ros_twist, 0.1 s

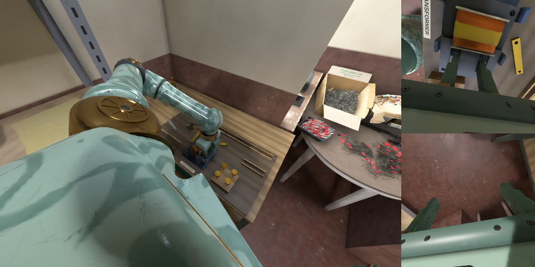R 370 -187 976, 0 -1 -100, 0 100 -1, 110. L 301 370 897, 0 0 -100, 94 34 1, 31. Base. Head 60 48. Camera 86 68 1437, 34 58 -74, 86 -51 0

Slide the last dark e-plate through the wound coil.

right_twist: {linear: {x: 0.000, y: 0.000, z: 0.000}, angular: {x: 0.00, y: 0.00, z: 0.00}}
right_gripper: {position: 0.110}
left_twist: {linear: {x: -0.010, y: 0.033, z: 0.000}, angular: {x: 0.00, y: 0.00, z: 0.00}}
left_gripper: {position: 0.000}
cmd_vel: {linear: {x: 0.000, y: 0.000}, angular: {z: 0.00}}
head: {pan: 0.00, tilt: 0.00}
